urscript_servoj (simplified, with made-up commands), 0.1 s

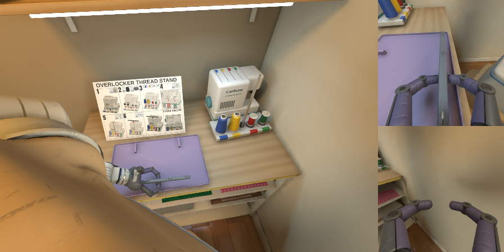R joints -39 -2 42 96 -42 19 92, 247 -422 131, 97 0 -26, 0 -100 1, 30, tips 0 -24 130, 0 23 130. L joints -39 39 -2 85 -25 21 99, 209 342 32, 64 -51 -58, -63 -78 0, 11, tips 0 18 129, 0 -10 130. Torso joints 661. Base. Head 42 49. Camera 68 54 728, 49 44 -75, 67 -74 0
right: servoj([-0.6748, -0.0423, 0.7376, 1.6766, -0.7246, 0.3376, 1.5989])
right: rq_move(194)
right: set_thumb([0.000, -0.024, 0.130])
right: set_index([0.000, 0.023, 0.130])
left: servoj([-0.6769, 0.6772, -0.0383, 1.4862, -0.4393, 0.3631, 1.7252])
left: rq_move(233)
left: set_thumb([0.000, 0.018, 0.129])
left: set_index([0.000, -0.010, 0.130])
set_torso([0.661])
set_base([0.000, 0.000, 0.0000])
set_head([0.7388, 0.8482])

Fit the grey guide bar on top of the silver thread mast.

right: set_thumb([0.000, -0.024, 0.131])
right: set_index([0.000, 0.022, 0.131])
left: servoj([-0.7262, 0.7025, 0.0200, 1.6103, -0.4464, 0.2982, 1.7869])
left: rq_move(255)
left: set_thumb([0.000, 0.003, 0.121])
left: set_index([0.000, 0.013, 0.114])
set_base([0.000, 0.000, -0.0003])
